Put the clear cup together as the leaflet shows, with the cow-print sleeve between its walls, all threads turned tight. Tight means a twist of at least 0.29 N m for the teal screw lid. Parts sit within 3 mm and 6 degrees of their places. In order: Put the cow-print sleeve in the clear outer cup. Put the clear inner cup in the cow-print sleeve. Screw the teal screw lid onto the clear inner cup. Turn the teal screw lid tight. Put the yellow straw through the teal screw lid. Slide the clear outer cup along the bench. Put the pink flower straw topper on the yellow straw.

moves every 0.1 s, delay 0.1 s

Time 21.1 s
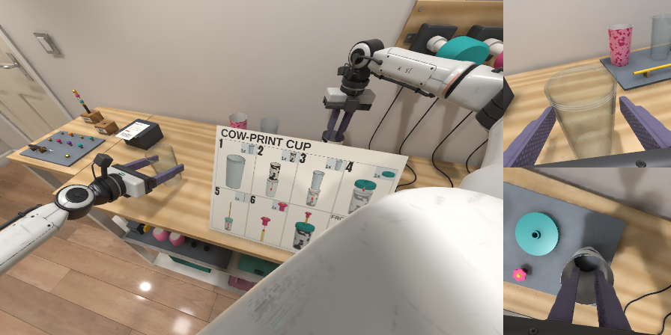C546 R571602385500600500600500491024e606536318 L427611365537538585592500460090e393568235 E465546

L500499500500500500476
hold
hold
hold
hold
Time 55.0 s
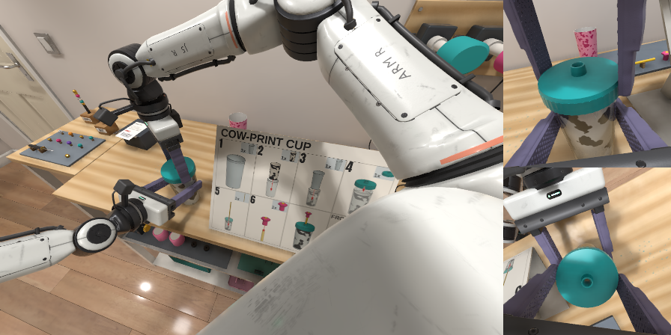C546 R446596341500600500445500584091e517508326 L448611346537537585592500461078e389541239 E465546

hold
hold
R500501500500500500500
hold
hold
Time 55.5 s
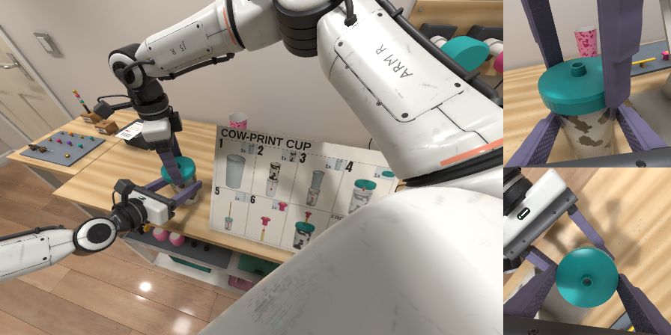C546 R446596341500600500470500596091e517507325 L448611346537538585592500461078e389541239 E465546

R500501500500499500512
R500500501500496500500
R500500501500479500500
R500500500500460500500
R500500499500451500500
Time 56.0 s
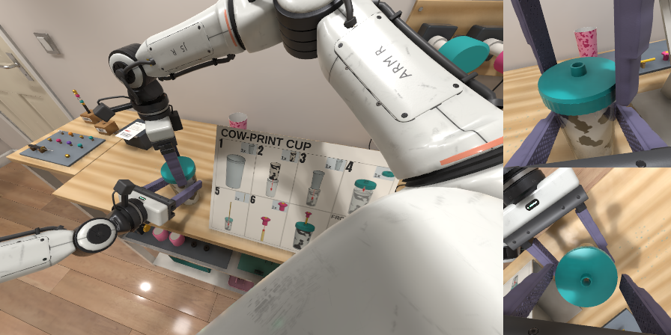C546 R446596341500600500450500587103e517508326 L448611346537537585592500461078e389541239 E465546

R500500500500450500500
R500500500500450500500
R499500500500450500500
R500500500500450500500
R500500500500451501500
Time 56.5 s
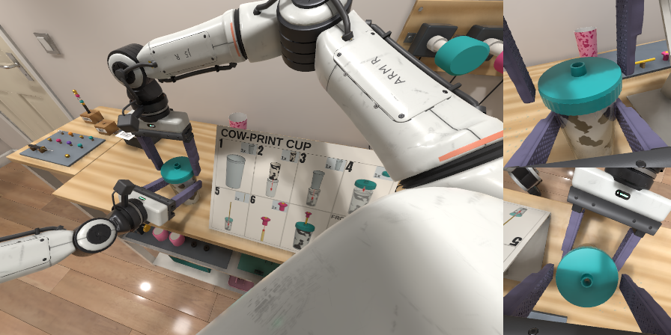C546 R446596341500600500400500509103e519513329 L448611345537537585592500461078e389541239 E465546

R500500500500451501500
R500500500500450500500
R500501500500450500500
R500500500500451500500
R500500500500451500500e501503501
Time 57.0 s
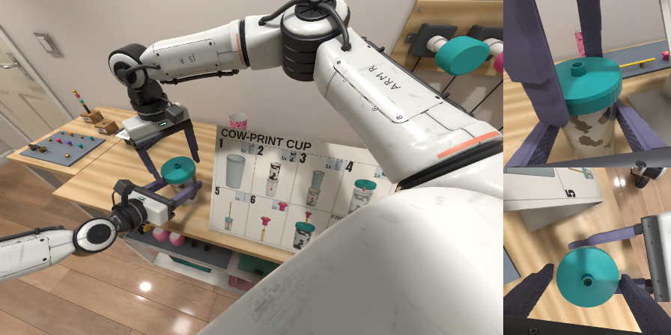C546 R446596341500600500435500424103e520517331 L448611346537537585592500461078e389541239 E465546

R500500500500450500500
R500500500500450500500
R500500500500450500500
R500500500500450500500
R500500500500450500500
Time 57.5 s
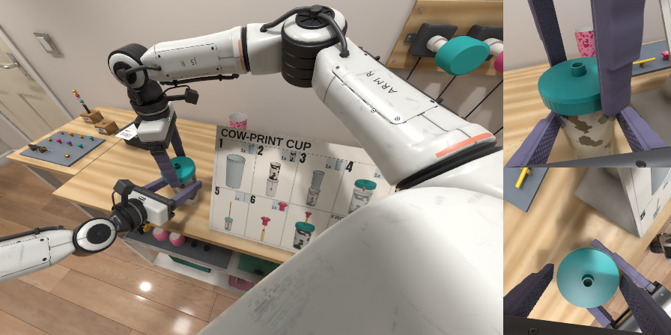C546 R446596341500600500524500403103e520520332 L448611345537537585592500461078e389541239 E465546

R500500500500451500500
R500500500500451500500e500502501
R500500500500450500500
R500500500500450500500
R500501500500450500500
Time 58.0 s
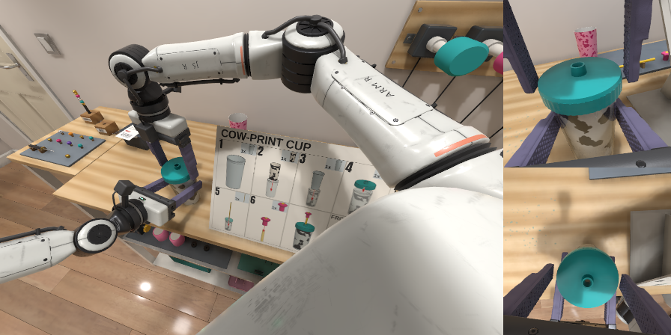C546 R446596341500600500593500464103e521523333 L448612346537537585592500461078e389542239 E465546

R500500500500454500500
R500500500500472500500
R500500500500490500500
hold
R500500500500501500467
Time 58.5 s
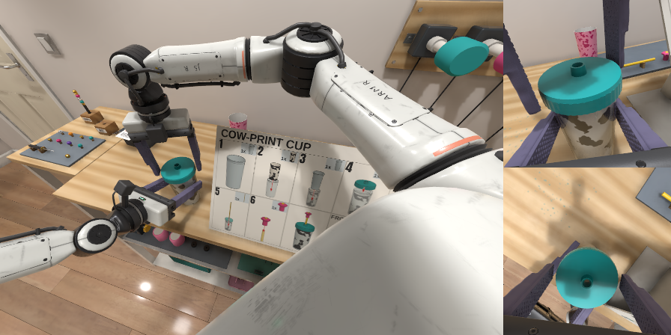C546 R446596341500600500598500518103e521525334 L448612346537537585592500461078e389541239 E465546

hold
hold
hold
hold
hold
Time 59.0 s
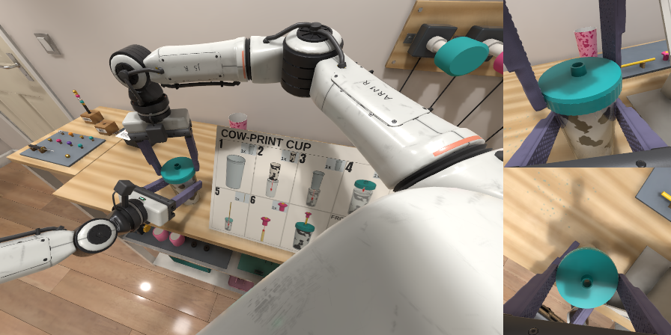C546 R446596341500600500599500517091e521525334 L448612346537537585592500461078e389541239 E465546

R500500500500503500500
R500500500500522500500
R500501500500543500500
R500501500500552500500e498493498
R500501500500553500500
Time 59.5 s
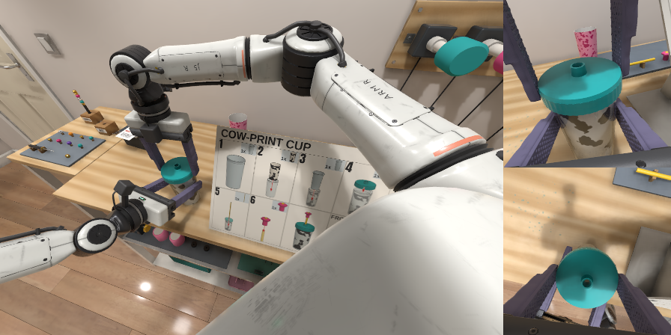C546 R446596341500600500596500473091e521524334 L448612346537537585592500461078e389542239 E465546

R500501500500553500500
R500501500500554500500
R499501500500554500500
R499501500500553500500
R499501500500553500500e499493497
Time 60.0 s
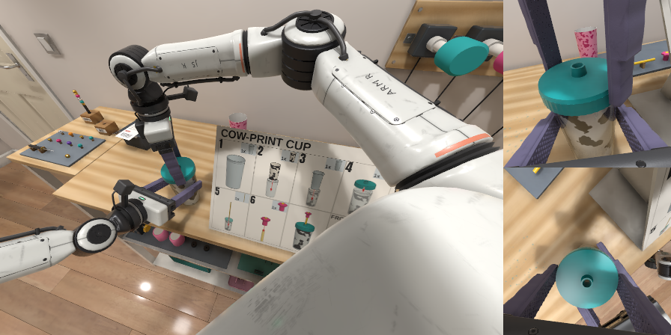C546 R446597341500600500527500404091e521521333 L448611346537537585592500461078e389542238 E465546

R499501500500553500500
R499501500500554500500
R499501501500554500500
R499501501500553501500
R500501501500553501500e499491497
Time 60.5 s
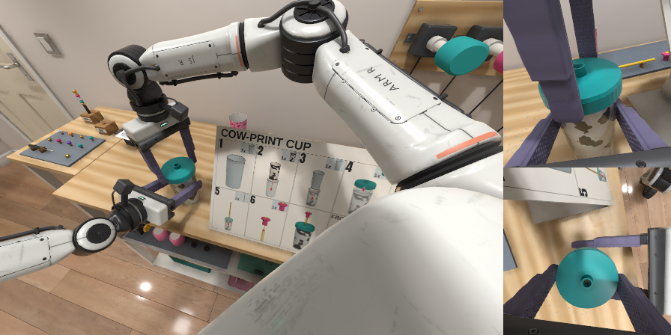C546 R446596341501600500432500426091e520518331 L448611346537538585592499461078e389541239 E465546

R499501501500554500500
R499501501500554500500
R500501501501553500500
R500501501501553500500
R500501501500554500500
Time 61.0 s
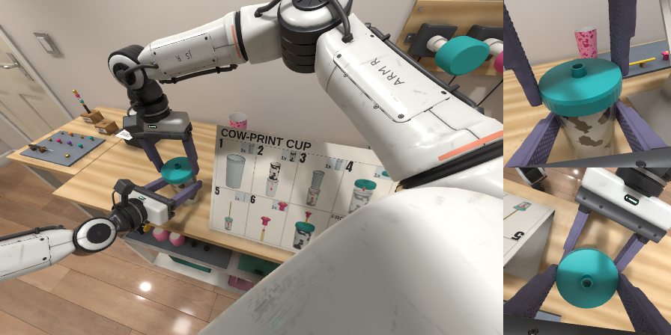C546 R446596341500600500402500519091e519514329 L448611346537537585592500461078e389541239 E465546

R500501502500552500500
R500501501500540500500
R500501501501527500500
R500501501501517500500
R500501501500511500500e498495497
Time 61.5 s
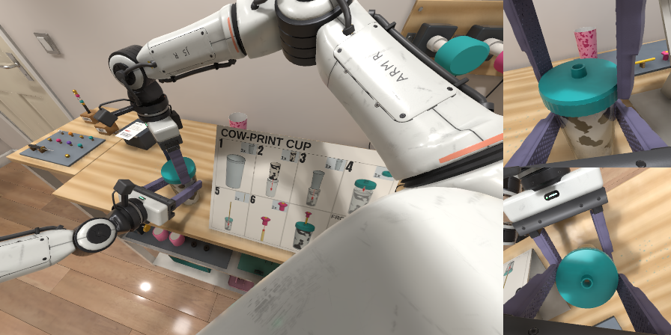C546 R446597341500600500441500581091e518510328 L448611346537537585592500460078e389541239 E465546

R500501501500507500500 L499500500
hold
hold
R500501501500503500515
hold
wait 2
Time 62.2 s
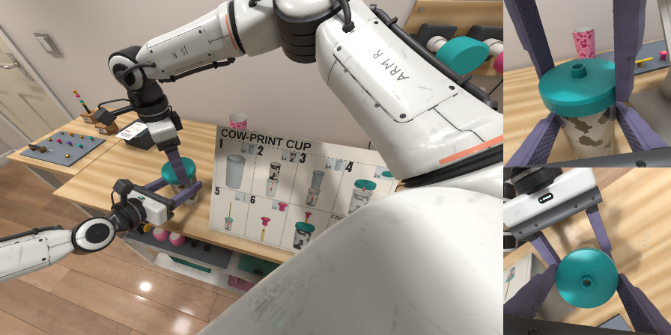C546 R446597341500600500446500584091e517509327 L449611346538538584591500459078e389543238 E465546

hold
hold
R500497500
R500488500501502502500
R499478501501504504500
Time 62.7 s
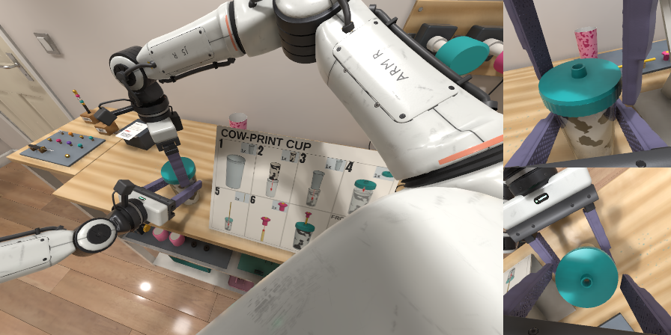C546 R446597341500600500447500585106e517509327 L448611346536537585592500461078e389541239 E465546

R501472504501506505500
R503471510501507506490
R510477524501508507500
R517485538501510508480
R522493548500510509500
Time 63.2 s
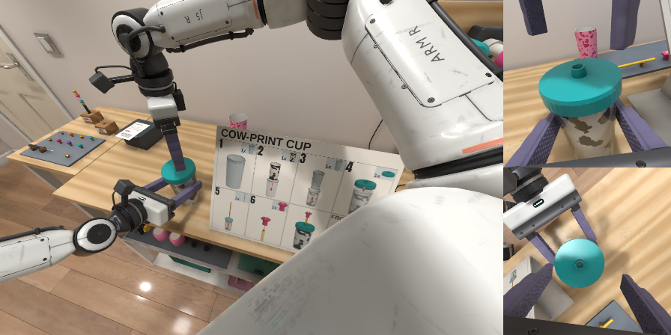C546 R448583347490599503458493591106e527502328 L448611346537537585592500461078e389541239 E465546

R524497552500510509477
R527501552500511510500
R530504549500511511488
R536510542500512511500
R541515533499512512490e553522507
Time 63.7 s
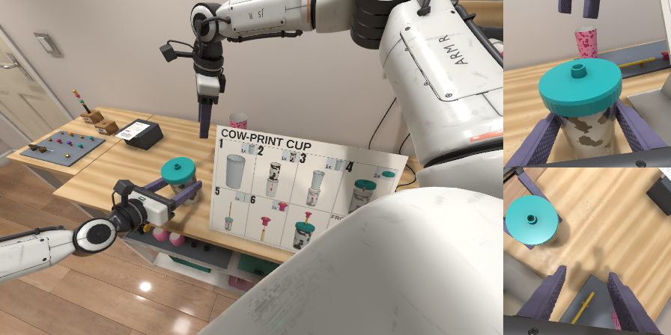C546 R462582374472596506479488597063e546508334 L448611345537538585592500461078e389541239 E465546

R545520521498512512500e560525502
R548525511498512512491e561525496
R547528500498510511500e562531490
R546530493497509510492
R546530491497509510500
